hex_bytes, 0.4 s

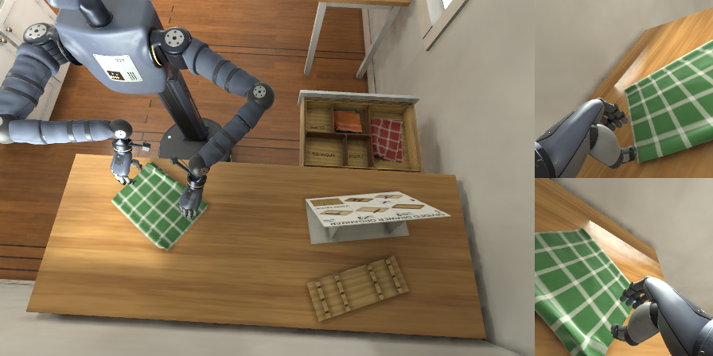R -534 973 323, 0 100 -1, -37 -1 -93, 42, tips 15 18 125, 21 75 126, 4 75 125, -12 76 122, -28 77 109. L -287 966 199, -3 100 -4, 46 5 88, 42, tips 15 -19 124, 21 -75 125, 4 -76 125, -12 -76 122, -27 -78 110. Base. Camera 1202, 1 95 30, 100 -1 0

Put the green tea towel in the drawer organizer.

8859967C882181E4CC8EE8008008008008008008008008008008008008008008008768527B07987E65028FA800800800800800800800800800800800800800800800800800800
